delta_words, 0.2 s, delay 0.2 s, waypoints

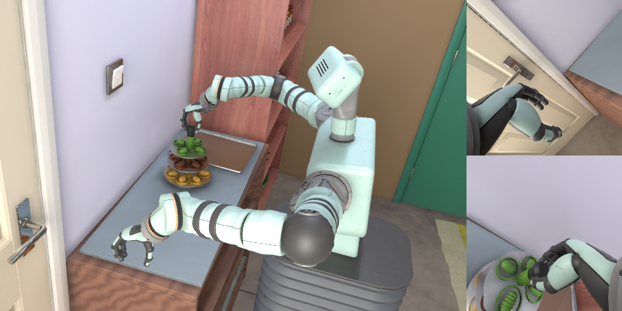R -59 735 1423, 0 100 -2, -84 1 53, 27, tips 13 19 104, 18 59 105, 3 59 105. L -135 752 788, 0 100 0, 95 0 -30, 45, tips 13 -10 105, 18 -68 106, 3 -68 106. Base. Camera 948, 6 50 86, 99 -12 0

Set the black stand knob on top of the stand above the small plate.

R down 2 tipaway 1 cw 21 close 15t501512497i499492498m501494499 L right 0 open 1t500500500i500500500m500500500 B500500500
